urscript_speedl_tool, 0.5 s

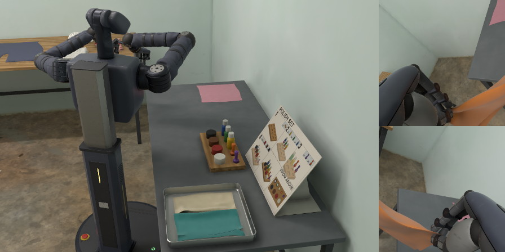R -279 815 2093, 5 99 10, 42 -11 90, 0, tips 16 31 124, 24 44 124, 6 44 124, -10 43 56, -22 42 51. L -447 816 2201, 5 99 9, -61 10 -79, 0, tips 16 -30 123, 21 -43 123, 5 -40 122, -10 -43 56, -22 -42 51. Base. Camera 1070, -1 50 86, 100 1 0

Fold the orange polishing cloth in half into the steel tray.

speedl(in_tool([0.031, -0.035, -0.010, 0.00, 0.00, 0.10]), a=5) # right
rq_move(255) # right
set_thumb([0.000, 0.000, 0.000]) # right
set_index([0.000, 0.000, 0.000]) # right
set_middle([0.000, 0.000, 0.000]) # right
set_ring([0.000, 0.000, 0.000]) # right
set_little([0.000, 0.000, 0.000]) # right
speedl(in_tool([-0.027, 0.029, -0.010, 0.00, 0.01, 0.12]), a=5) # left
rq_move(255) # left
set_thumb([0.000, 0.000, 0.000]) # left
set_index([0.000, 0.000, 0.000]) # left
set_middle([0.000, 0.000, 0.000]) # left
set_ring([0.000, 0.000, 0.000]) # left
set_little([0.000, 0.000, 0.000]) # left
set_base([0.000, 0.000, 0.000])
